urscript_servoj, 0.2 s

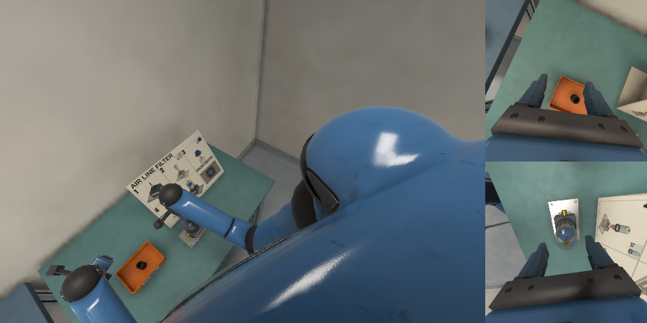R joints -26 8 104 0 -111 97, 436 -41 1012, 1 0 -100, 95 32 1, 70. L joints 4 -10 122 -12 -85 -157, 461 286 1039, 44 24 -86, 47 -88 0, 69. Torso joints 845. Base. Camera 86 -48 1763, 46 -39 -80, -65 -76 0
servoj([-0.4563, 0.1337, 1.8103, -0.0032, -1.9347, 1.6966]) # right
rq_move(66) # right
servoj([0.0627, -0.1700, 2.1326, -0.2103, -1.4774, -2.7478]) # left
rq_move(68) # left
set_torso([0.845])
set_base([0.000, 0.000, 0.0000])

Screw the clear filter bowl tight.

servoj([-0.4285, 0.1106, 1.8975, -0.0203, -1.9533, 1.7504]) # right
servoj([0.0611, -0.1706, 2.1342, -0.2115, -1.4783, -2.7465]) # left
set_base([0.000, 0.000, -0.0003])
